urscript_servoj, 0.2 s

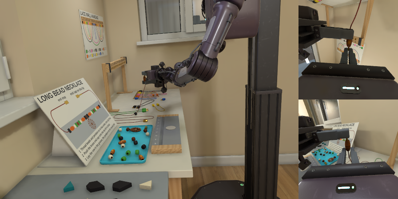R joints -19 44 -18 98 -9 33 -152, 467 -176 191, 71 70 0, 70 -71 -1, 14. L joints 27 19 -85 92 34 -6 30, 467 -170 245, 71 -71 0, 71 71 0, 3. Torso joints 836. Base. Camera 305 1141 417, 11 -96 -24, -99 -9 -8
servoj([-0.3234, 0.7646, -0.3161, 1.7033, -0.1491, 0.5808, -2.6605]) # right
rq_move(223) # right
servoj([0.4637, 0.3232, -1.4838, 1.6105, 0.6013, -0.1074, 0.5288]) # left
rq_move(247) # left
set_torso([0.836])
set_base([0.000, 0.000, 0.0000])

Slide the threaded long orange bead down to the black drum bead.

servoj([-0.3121, 0.7627, -0.3265, 1.6892, -0.1534, 0.5756, -2.6633]) # right
rq_move(212) # right
rq_move(255) # left
